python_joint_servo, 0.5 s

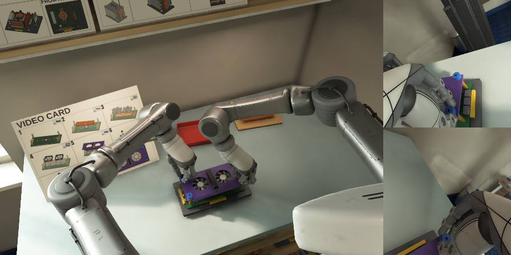R joints 86 30 -97 73 -68 101 22, 532 -86 903, 0 0 -100, -83 -56 0, 8, tips 17 40 133, 26 63 135, 7 64 134, -11 46 61. L joints 71 38 -66 81 117 -89 -91, 605 100 904, 0 0 -100, 82 57 0, 8, tips 17 -40 133, 25 -65 135, 6 -63 134, -11 -46 61. Torso joints 731. Base. Camera 33 223 1734, 67 -19 -72, -31 -95 -3
right.servo_j([1.495, 0.520, -1.688, 1.273, -1.194, 1.758, 0.391])
right.gripper.move(0.008)
right.move_thumb(0.017, 0.040, 0.133)
right.move_index(0.026, 0.063, 0.135)
right.move_middle(0.007, 0.064, 0.134)
right.move_ring(-0.011, 0.046, 0.061)
left.servo_j([1.242, 0.666, -1.160, 1.421, 2.034, -1.552, -1.585])
left.gripper.move(0.008)
left.move_thumb(0.017, -0.040, 0.133)
left.move_index(0.025, -0.065, 0.135)
left.move_middle(0.006, -0.063, 0.134)
left.move_ring(-0.011, -0.046, 0.061)
torso.move(0.731)
base.move(0.000, 0.000, 0.000)

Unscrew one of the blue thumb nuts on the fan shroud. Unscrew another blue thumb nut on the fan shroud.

right.servo_j([1.596, 0.480, -1.749, 1.461, -1.481, 1.762, -0.068])
right.gripper.move(0.000)
right.move_thumb(0.018, 0.057, 0.127)
right.move_index(0.024, 0.052, 0.132)
right.move_middle(0.006, 0.055, 0.131)
right.move_ring(-0.011, 0.046, 0.060)
left.servo_j([1.175, 0.873, -1.200, 1.731, 1.887, -1.044, -0.888])
left.gripper.move(0.000)
left.move_thumb(0.017, -0.055, 0.127)
left.move_index(0.024, -0.055, 0.132)
left.move_middle(0.006, -0.056, 0.131)
left.move_ring(-0.011, -0.046, 0.060)
